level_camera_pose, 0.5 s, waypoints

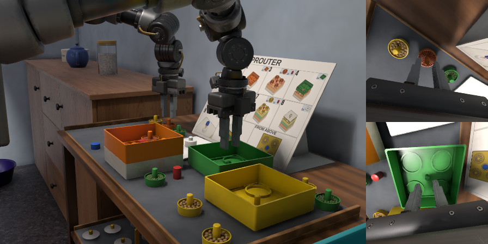R 114 258 830, 0 100 0, 81 0 59, 25. L -44 276 1201, 0 100 0, 78 0 -62, 25. Camera 341, 0 24 97, 100 -1 0
R529564457500600500581500559025 L489569550500600500578500438025

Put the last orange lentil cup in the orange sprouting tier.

R528564458 L489574550500600500578500438025
